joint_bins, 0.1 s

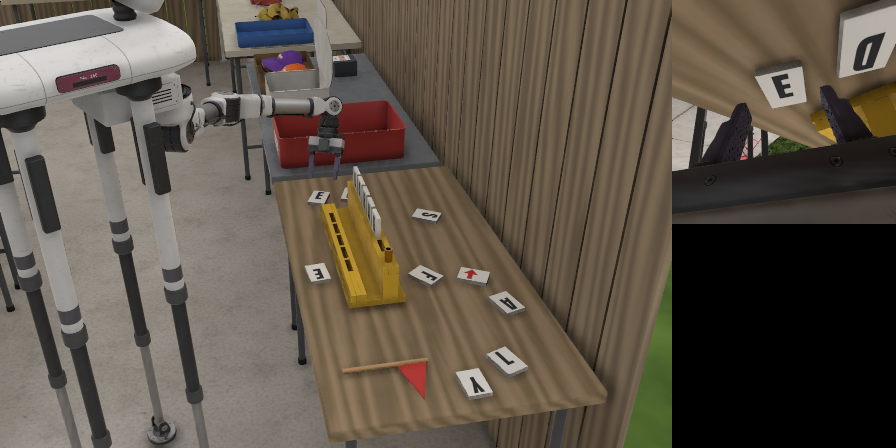R joints -42 79 95 59 72 98 -55, 783 63 67, -41 -30 -86, 60 -80 0, 70. Torso joints 677. Base. Camera -513 -1605 1120, 54 67 -51, 77 -64 -2

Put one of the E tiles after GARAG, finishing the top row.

127 125 130 130 130 124 128 162 128 128 128 128
